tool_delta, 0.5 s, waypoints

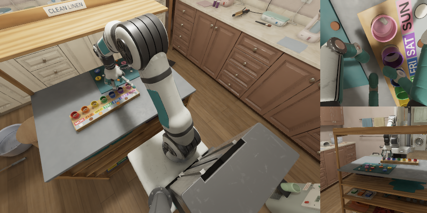R -279 605 546, 0 100 0, -58 0 -81, 33, tips 0 -24 133, 112 -36 130, 14 20 133, -14 20 133, -112 -36 130. Base. Camera 676, 0 85 52, 100 0 0

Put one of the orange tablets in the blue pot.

R428450535502500451501t500499500i500500500m501500500r500500500l500500500
